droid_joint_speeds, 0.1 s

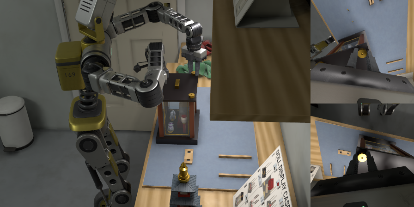R joints 97 50 -84 133 -79 95 72, 304 -154 269, 0 0 -100, -21 98 0, 23. L joints 104 11 -99 75 105 -87 -72, 485 12 270, 0 0 -100, 70 -71 0, 24. Torso joints 466. Base. Camera 217 -1663 1186, 4 84 -54, 99 -8 -6

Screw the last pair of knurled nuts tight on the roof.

[0.01, -0.01, -0.01, 0.00, 0.00, 0.00, 0.25, 1.00, -0.02, 0.00, 0.03, 0.00, -0.03, -0.02, -0.25, 1.00, 0.000, 0.000, 0.000, 0.00]
